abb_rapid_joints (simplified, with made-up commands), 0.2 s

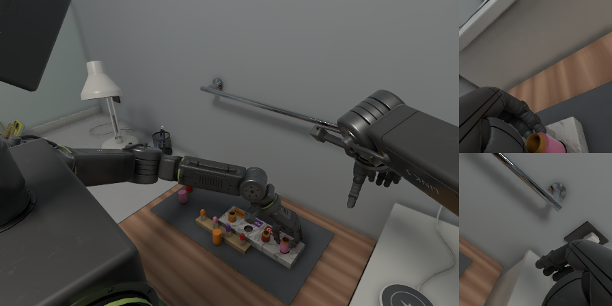R joints 120 49 -110 112 -104 69 -113, 541 -175 1133, 0 0 -100, 100 0 0, 81, tips 13 -10 103, 18 89 104, 3 90 105, -11 90 102, -24 88 86. L joints 59 21 -78 78 65 -47 -6, 553 -19 848, 0 0 -100, -50 87 0, 20, tips 13 -23 105, 19 -56 105, 5 -55 105, -9 -35 47, -18 -35 43. Torso joints 757. Base. Camera 79 -296 1478, 58 61 -54, 72 -70 -1
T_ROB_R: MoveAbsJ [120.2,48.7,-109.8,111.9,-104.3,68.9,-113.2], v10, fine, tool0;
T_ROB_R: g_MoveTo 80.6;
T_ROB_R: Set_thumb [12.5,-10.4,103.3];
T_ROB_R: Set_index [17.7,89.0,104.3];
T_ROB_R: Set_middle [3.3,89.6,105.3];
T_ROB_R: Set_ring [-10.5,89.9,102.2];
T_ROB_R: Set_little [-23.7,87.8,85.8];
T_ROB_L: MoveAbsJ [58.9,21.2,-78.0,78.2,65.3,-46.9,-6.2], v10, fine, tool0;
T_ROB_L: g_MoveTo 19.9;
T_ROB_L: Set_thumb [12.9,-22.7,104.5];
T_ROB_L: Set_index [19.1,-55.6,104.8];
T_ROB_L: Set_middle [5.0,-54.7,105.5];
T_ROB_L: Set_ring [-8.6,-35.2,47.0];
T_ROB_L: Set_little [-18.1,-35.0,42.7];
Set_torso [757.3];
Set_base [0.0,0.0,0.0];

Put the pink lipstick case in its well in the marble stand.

T_ROB_L: MoveAbsJ [58.3,20.8,-78.2,77.2,65.2,-46.1,-6.9], v30, fine, tool0;
T_ROB_L: g_MoveTo 5.2;
T_ROB_L: Set_thumb [13.3,-37.3,100.6];
T_ROB_L: Set_index [18.9,-50.1,103.2];
T_ROB_L: Set_middle [5.5,-47.2,102.5];
T_ROB_L: Set_ring [-8.7,-35.4,46.7];
T_ROB_L: Set_little [-17.6,-34.2,43.3];
